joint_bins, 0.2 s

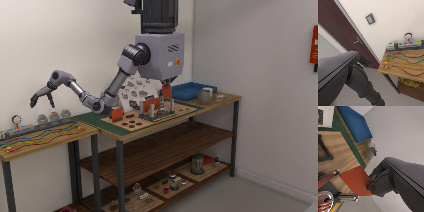R joints 26 37 55 -14 -99 65, 377 -703 249, -45 -3 -89, -9 -99 7, 0, tips 15 39 124, 21 51 125, 5 50 125, -12 43 56, -28 40 51. L joints 22 19 100 0 -84 34, 578 428 327, 12 -3 -99, -83 -55 -9, 96, tips 15 12 123, 26 -105 124, 5 -106 125, -16 -106 122, -40 -102 103. Torso joints 769. Base. Camera -1090 1722 897, 52 -81 -28, -84 -54 0

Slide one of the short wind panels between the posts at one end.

131 127 123 126 130 128 1 128 128 128 128 128 128 128 128 128 128 128 128 128 128 128 128 128 128 128 128 128 255 128 128 128 128 128 128 128 128 128 128 128 128 128 128 128 128 128 128 128
